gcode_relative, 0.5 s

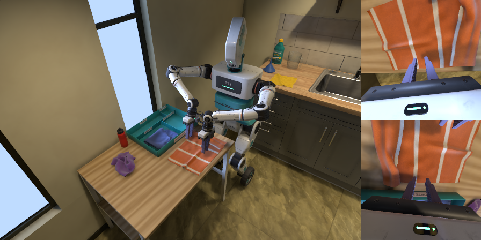R 485 -97 66, 23 0 -97, 97 4 23, 32. L 529 77 67, 15 1 -99, -99 -3 -15, 26. Base. Camera 1356 675 1132, -56 -55 -62, -65 75 -7

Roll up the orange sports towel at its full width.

T1 G91 G1 X74.0 Y4.8 Z-3.3 A0.1 B1.0 C1.2 S35.2
T2 G91 G1 X43.8 Y8.1 Z-6.6 A-0.4 B-0.8 C1.6 S35.6
